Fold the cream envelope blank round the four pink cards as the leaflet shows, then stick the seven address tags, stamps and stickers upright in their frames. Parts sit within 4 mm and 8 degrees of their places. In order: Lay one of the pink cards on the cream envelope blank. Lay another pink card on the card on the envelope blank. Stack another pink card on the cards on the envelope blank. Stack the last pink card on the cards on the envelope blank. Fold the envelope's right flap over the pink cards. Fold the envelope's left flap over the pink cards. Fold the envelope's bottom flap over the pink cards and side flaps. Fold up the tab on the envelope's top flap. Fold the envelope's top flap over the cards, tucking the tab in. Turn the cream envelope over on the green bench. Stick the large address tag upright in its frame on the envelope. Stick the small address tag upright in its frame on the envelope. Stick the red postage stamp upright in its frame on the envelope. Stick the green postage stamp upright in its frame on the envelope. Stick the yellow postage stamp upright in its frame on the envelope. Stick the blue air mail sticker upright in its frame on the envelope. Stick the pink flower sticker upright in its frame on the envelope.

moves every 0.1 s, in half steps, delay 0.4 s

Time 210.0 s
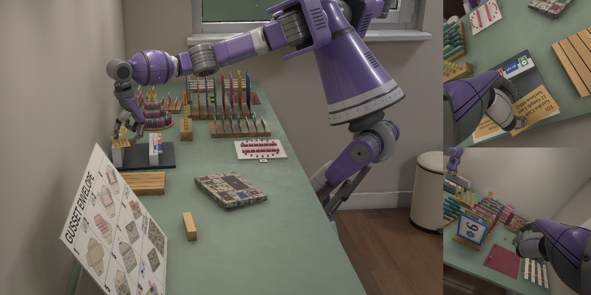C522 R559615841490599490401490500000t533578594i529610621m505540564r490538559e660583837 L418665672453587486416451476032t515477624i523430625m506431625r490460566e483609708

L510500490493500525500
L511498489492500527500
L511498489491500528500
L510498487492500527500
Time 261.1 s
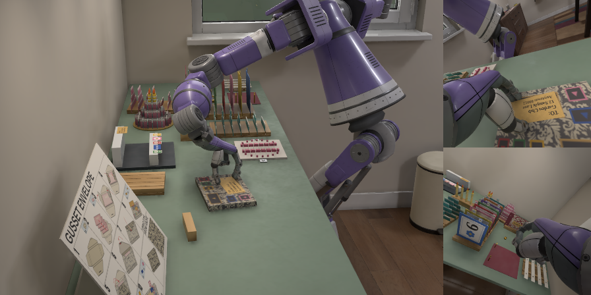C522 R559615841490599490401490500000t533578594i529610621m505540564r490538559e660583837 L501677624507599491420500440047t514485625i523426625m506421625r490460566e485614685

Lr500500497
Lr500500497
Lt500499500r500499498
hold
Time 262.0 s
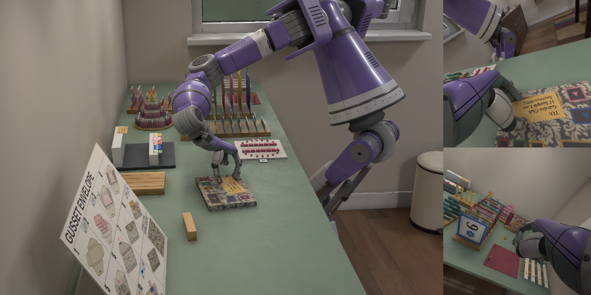C522 R559615841490599490401490500000t533578594i529610621m505540564r490538559e660583837 L501678624508599491420501440039t516479624i523429625m507422625r490458558e485614685

L498508499505500504500
L498506496508500506500r500500501
L498506496511500506500
L498506496513502505500
L500504497513502505500
L500504497516500505500t500501500m500503499
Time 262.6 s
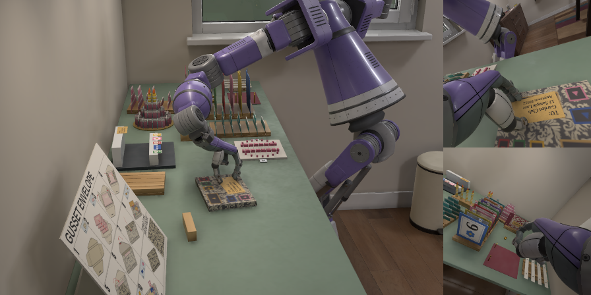C522 R559615841490599490401490500000t533578594i529610621m505540564r490538559e660583837 L501678624506600493420501440039t515479624i523429625m507422625r490458557e485614684

L500504497518500506500t499503501i500497500m500502500r500501506
L501504496516500505500
L501504498513500503500t499504501r500501506
Lt499505501r500501503
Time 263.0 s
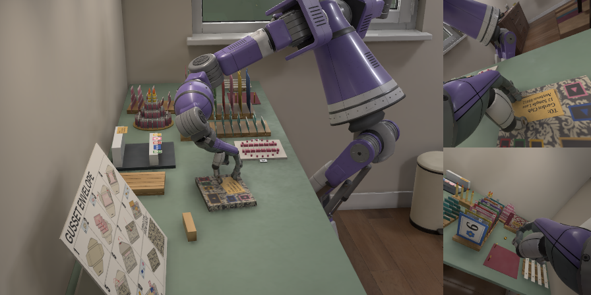C522 R559615841490599490401490500000t533578594i529610621m505540564r490538559e660583837 L501677623502600501420502441037t515478624i523429625m506424625r490458558e486612680

L499506502504502501500
Lt499505501
Lt499506501
L498500499500500500500
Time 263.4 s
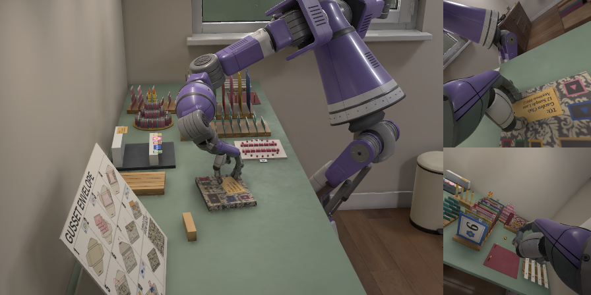C522 R559615841490599490401490500000t533578594i529610621m505540564r490538559e660583837 L501677623499599512420506441038t515478624i523426625m506426625r490459565e487611674

Lt499506501
L500502500
Lt500503500
hold
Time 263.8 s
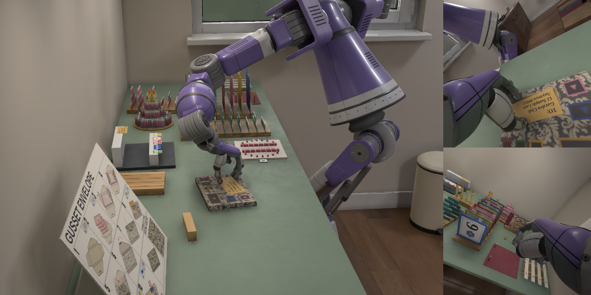C522 R559615841490599490401490500000t533578594i529610621m505540564r490538559e660583837 L502677623498599512419506441038t515479624i523426625m506426625r490460566e487611674

Lt500502500
L497506500503500500500t500501500
L499506502504500501500e500490490
L499506502504500501500t501500500e497484488
L499506502504500501500e499486489
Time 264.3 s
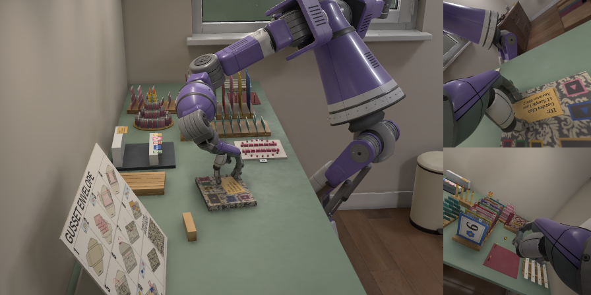C522 R559615841490599490401490500000t533578594i529610621m505540564r490538559e660583837 L502677623498599512419506441042t514483625i523426625m506426625r490460566e487611674

Lt501499500e499494492
L499506502503502500500
L499506502t501499500
Lt501498500
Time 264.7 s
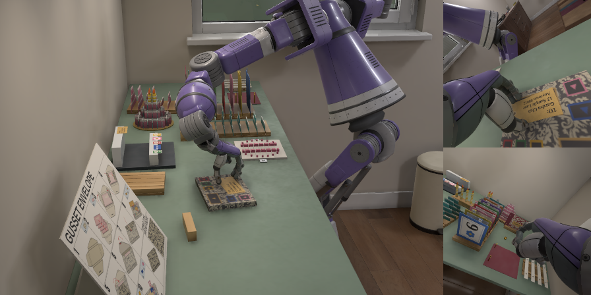C522 R559615841490599490401490500000t533578594i529610621m505540564r490538559e660583837 L502677623497599514420506441042t515483625i523426625m506426625r490460566e486609673

hold
L499500502501500498500
L499496504497500498500t501498500
L501494508484504495500
L502494514472506493500t500499500
